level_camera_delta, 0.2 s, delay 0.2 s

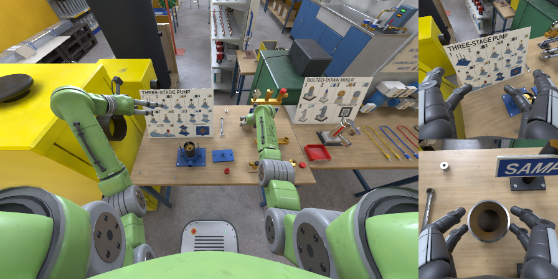R 260 684 613, -1 85 53, 100 0 1, 80, tips 18 -48 147, 18 48 147, -18 48 146, -18 -47 146. L -283 403 461, 26 64 72, 94 0 -34, 126, tips 18 85 141, 18 -84 142, -18 -39 147, -18 39 147. Base. Head 0 55. Camera 750, 0 82 57, 100 0 0

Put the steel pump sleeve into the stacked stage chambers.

R500500500500500500476t500513500i500487500m500487500r500513500 L500500500500500500499t500501500i500499500m500500500r500500500 B500500500
